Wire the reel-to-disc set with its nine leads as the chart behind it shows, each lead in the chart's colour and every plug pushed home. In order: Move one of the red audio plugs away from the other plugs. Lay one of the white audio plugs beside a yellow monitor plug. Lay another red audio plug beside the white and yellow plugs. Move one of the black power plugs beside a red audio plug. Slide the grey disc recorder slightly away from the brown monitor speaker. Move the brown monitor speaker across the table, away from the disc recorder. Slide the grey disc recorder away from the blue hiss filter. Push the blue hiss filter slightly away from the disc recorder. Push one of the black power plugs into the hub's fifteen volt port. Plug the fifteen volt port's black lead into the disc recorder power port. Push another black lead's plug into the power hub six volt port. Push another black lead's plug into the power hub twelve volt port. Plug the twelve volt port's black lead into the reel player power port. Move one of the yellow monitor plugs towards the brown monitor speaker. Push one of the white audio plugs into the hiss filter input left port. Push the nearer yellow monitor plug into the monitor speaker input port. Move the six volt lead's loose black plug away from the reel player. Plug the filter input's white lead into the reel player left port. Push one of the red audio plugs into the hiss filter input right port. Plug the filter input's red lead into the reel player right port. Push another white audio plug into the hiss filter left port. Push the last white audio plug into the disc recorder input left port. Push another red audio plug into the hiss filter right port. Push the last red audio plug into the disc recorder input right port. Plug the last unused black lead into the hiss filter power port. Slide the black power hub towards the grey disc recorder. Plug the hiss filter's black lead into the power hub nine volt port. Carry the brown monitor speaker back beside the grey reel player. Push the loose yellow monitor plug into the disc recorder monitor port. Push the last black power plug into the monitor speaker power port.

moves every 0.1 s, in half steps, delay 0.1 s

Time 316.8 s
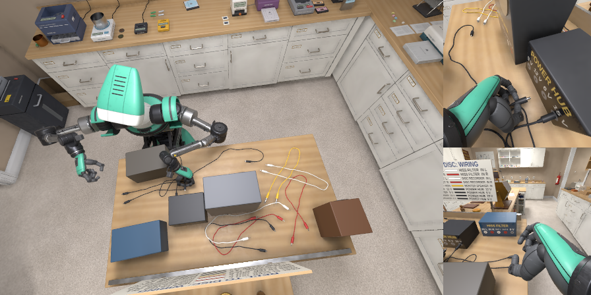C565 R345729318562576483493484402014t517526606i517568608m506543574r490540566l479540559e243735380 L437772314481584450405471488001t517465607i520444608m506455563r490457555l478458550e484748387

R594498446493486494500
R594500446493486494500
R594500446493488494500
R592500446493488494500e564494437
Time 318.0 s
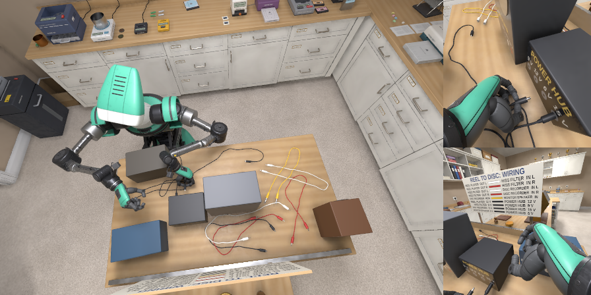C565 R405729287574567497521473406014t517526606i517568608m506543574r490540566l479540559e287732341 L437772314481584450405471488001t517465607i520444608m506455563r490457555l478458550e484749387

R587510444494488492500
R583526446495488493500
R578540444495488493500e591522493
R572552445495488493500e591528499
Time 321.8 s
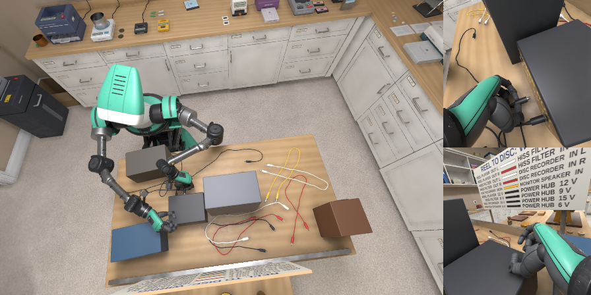C565 R436749268579560508534467412012t519528606i517568608m506543574r490540566l479540559e325746338 L437771309481590462406471480001t517466607i520444608m506455563r490457555l478458550e479742380

Rt489491500
R502522499t491491499
Rt492491500
Rt491490501
Rt492490501
hold
Rt493490501 L500504496
R502522499t494490501
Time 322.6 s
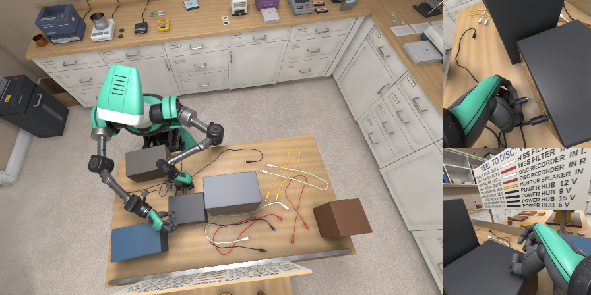C565 R436749268579560508534467412012t518528604i517568608m506543574r490540566l479540559e325746338 L437771309481590462406471480001t517466607i520444608m506455563r490457555l478458550e479742380

Rt495490501
Rt496490501
L499500498
Rt496490501
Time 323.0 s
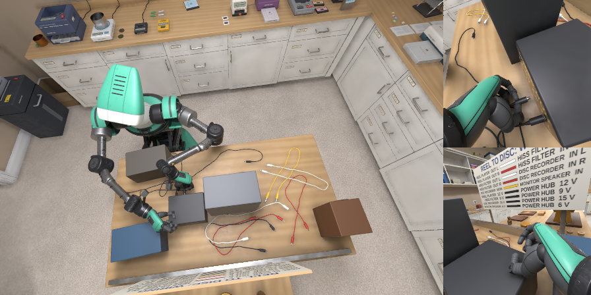C565 R436749268579561508534467412012t519528605i517568608m506543574r490540566l479540559e325746338 L436772309481590462406471480001t517466607i520444608m506455563r490457555l478458550e479742380

R504522500t496490502
Rt497489502
hold
hold
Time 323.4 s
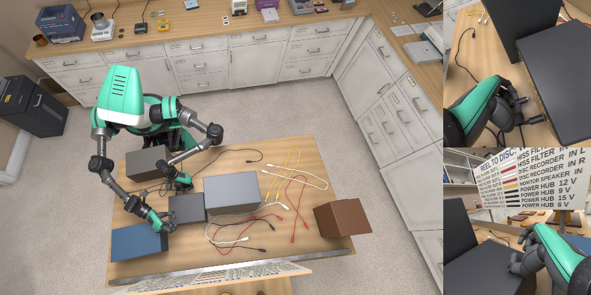C565 R436750268579561508534467412013t521528605i517568608m506543574r490540566l479540559e325746338 L436772309481590462406471480001t517466607i520444608m506455563r490457555l478458550e479742379

R506520504
R506522504
hold
hold
L502502499
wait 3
L502500495501502502500
L504500489501504502500
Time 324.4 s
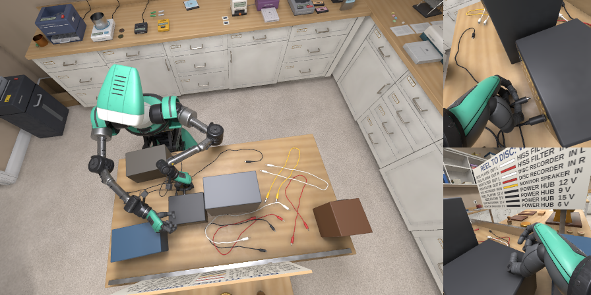C565 R436750268579560508534467412013t522528605i517568608m506543574r490540566l479540559e325746338 L436772309481590462406471480001t517466607i520444608m506455563r490457555l478458550e479742380

Rt496489501 L504500489500504500500e501488502
L502500490e501484502
L502498490e497484499
L500500491e497488497
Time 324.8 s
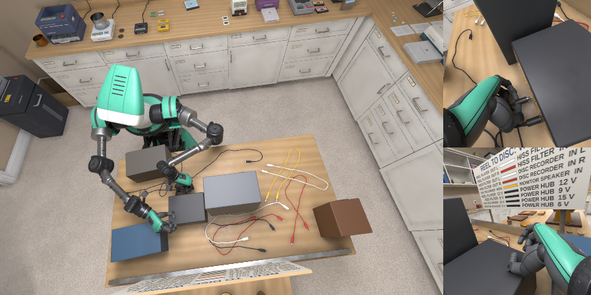C565 R435750268579560508534467412013t522528605i517568608m506543574r490540566l479540559e325746338 L437772307479590463406471482001t517466607i520444608m506455563r490457555l478458550e479740380

L503500492t502489496i502514489e497488499
L502500490t503487494i503516486e497488497
R508522503 Lt504484492i504518484
L502502499t504481490i505520482
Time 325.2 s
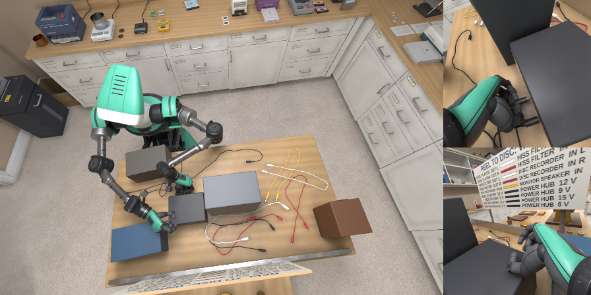C565 R435750268579560508534467412012t522528605i517568608m506543574r490540566l479540559e325746338 L437771306479590463406471482001t517466607i519444607m506455563r490457555l478458550e479738380

hold
hold
Rt495489502
hold
hold
R508524503 Lt504478489i506521481
Rt494489502 Lt504476486i506523478
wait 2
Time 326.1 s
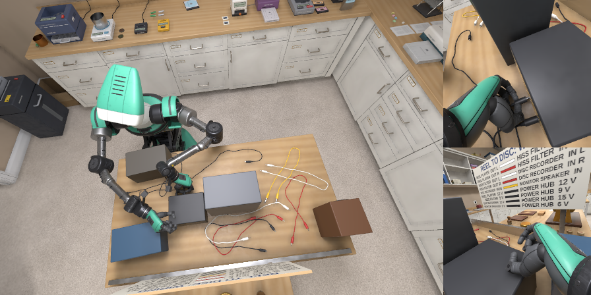C565 R435750268579560508534467412012t522529604i517568608m506543574r490540566l479540559e325746338 L437771306479590462406471483001t518466607i519444607m506455563r490457555l478458550e479737380

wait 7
Rt493489502
hold
L505502496502504499500
L506502493
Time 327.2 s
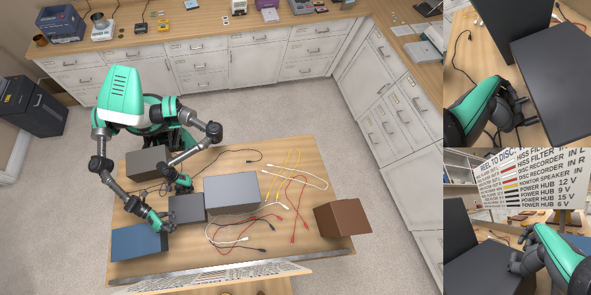C565 R435750268579560508534467412012t522529604i517568608m506543574r490540566l479540559e325746338 L437771306479590463406471483001t518465607i519444607m506455563r490457555l478458550e479737380

L506502489
L504502485501498502500
R509524500 L504504483499496503500
L505504481498494501500
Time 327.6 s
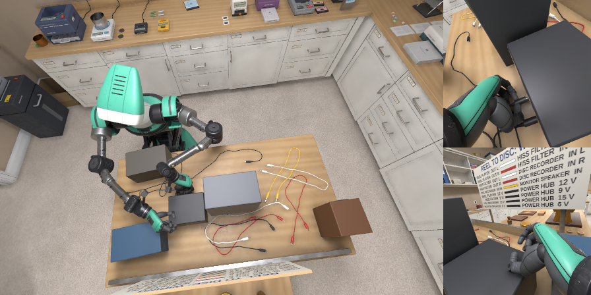C565 R435750268579560508534467412011t522529604i517568608m506543574r490540566l479540559e325746338 L437771305479591464406472484001t517465606i519444607m506455563r490457555l478458550e478737379

L506502478500494500500t505477488
L505502476500494500500
L503504477500494500500t506476484i505522484
L505504481
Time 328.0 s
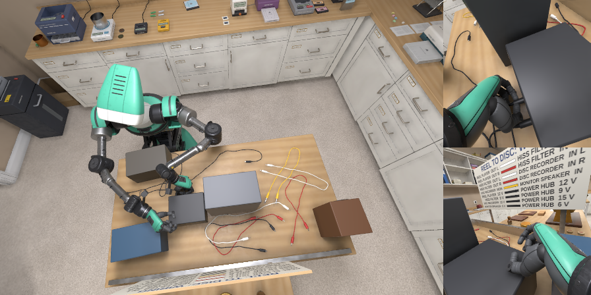C565 R435750268579560508534467412011t521529604i517568608m506543574r490540566l479540559e325746338 L437771303480591462406472481000t515465605i519444607m506455563r490457555l478458550e477737378

hold
hold
R508526499
hold
Rt495488502
R508528499
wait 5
Rt495488502
Rt496488502
hold
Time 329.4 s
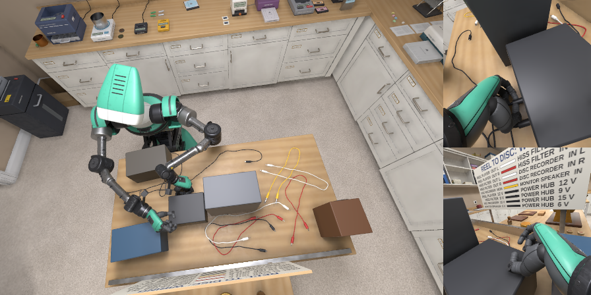C565 R435750268579560508534467412011t522529604i517568608m506543574r490540566l479540559e325747338 L437771303481591462406472480000t513463605i518443608m506455563r490457555l478458550e477737377

hold
hold
hold
hold
hold
hold
hold
hold
hold
hold
hold
hold
hold
hold
hold
hold
hold
hold
hold
hold
Rt496488502
hold
hold
hold
hold
hold
hold
hold
hold
hold
hold
hold
hold
hold
Rt495488502
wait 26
Rt494488502
hold
hold
hold
hold
hold
Rt495488502
hold
hold
hold
hold
hold
hold
hold
hold
hold
hold
hold
Rt496488502
hold
hold
hold
hold
hold
hold
hold
hold
hold
hold
hold
hold
hold
hold
hold
Rt495488502
hold
hold
hold
hold
hold
hold
hold
R508516499t494489502i500498498 L505504496501504502500t504488494i503513493
R509506500t494496501i501494497m500500498r500500497l500500498 L504504505501508502500t500500499i500501500
R503486503t495502500i502490495m500500497 L504504505t500501500i500499500
R493464510497504499500t497506498i502490496m500500497r500500497l501500497 L502502504t500501500i500498500
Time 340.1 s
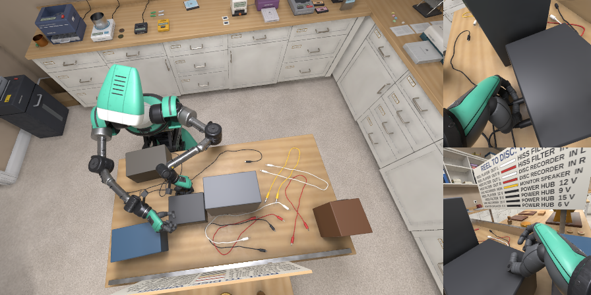C565 R436750268579561508534467412012t521528605i518566606m506543573r490540565l479540559e325746338 L437771303480590462406471482000t514464605i518443608m506455563r490457555l478458550e478738378

R472444521498508501500t498496502i499507503m500500502r500500502l500500502 L501498506t500502500i500498500
R451438537500510504500t499493502m500500502r500500502l500500502 L499490512t500503500i500498500
R433440547502512505500t499493502m500500502e408452499 L495480524500502500500t501509500i499491500m500501504r500502504l500501503
R422446552502514505500m500501502r500500501l500500501e404456505 L495470533t501511500i498489499m500501506e508474518
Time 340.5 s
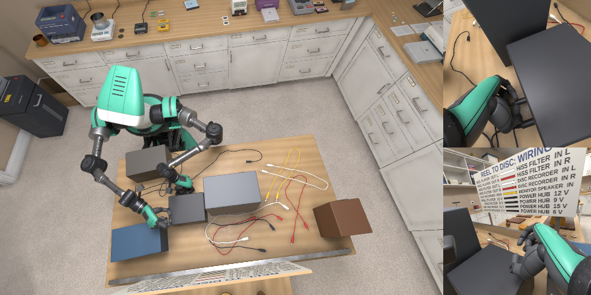C565 R431740272578562504531467411013t517527606i518566607m506543573r490540565l479539559e316740337 L437770304479590463406471483004t514467606i518440608m506455563r490457555l478458550e478738379

R415462555502514505500e402468510 L499456542500504500500t502507500m500500506r500502507l501502506e512460532
R409482555505514507500e402482517 L501444548499506498500t502503501m500500506r500500504l501501503e514454537
R406494554505512507500e403490523 L504436555500508500500i500499500m500500505r500500504e514450546
R403498553505512507500e405492528 L506430559502508499500m500501504r500500502l500500502e514446551
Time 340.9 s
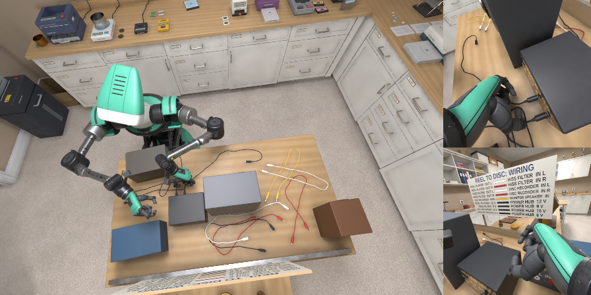C565 R413733283576565497522470407018t517524606i517569608m506544575r490540566l478539560e295733339 L437761313478590463405471486019t516477606i517430607m506456570r490459562l478460556e481731385

R401500554506514508500 L501432563506508499500r500500502e508448549
R401500554506514508500 L497436563509506500500r500500502e502456539
R401500554506512508500 L496452550509504500500m500500501l500500502e500470526
R401502554506512508500 L497470534507502501500r500501501e498480516
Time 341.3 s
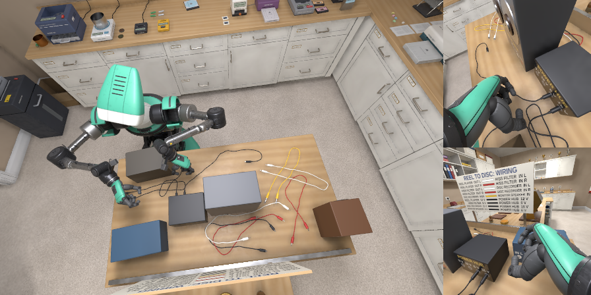C565 R393732294573568491513473405018t517524606i517569608m506544575r490540566l478539560e276732346 L437747325476591466405471490019t516477607i517429607m506457574r490459565l478460558e483720395

R401500554505514507500 L498486516r500501501l501500501e497486508
R401502554508514508500
R401500554508512508500 L500500500502500499500
R401502554508512508500
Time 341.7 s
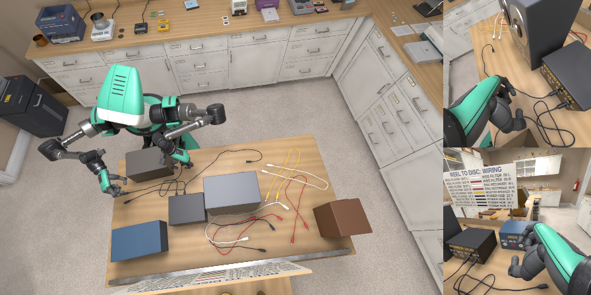C565 R372733305569571486504477403018t517524606i517569608m506544575r490540566l478539560e260732357 L436743330475592469405471490019t516477607i517429607m506457574r490460566l479460559e482717397

R401502554506514508500
R401500554506514508500
R401498554507512506500
R401500554507512506500
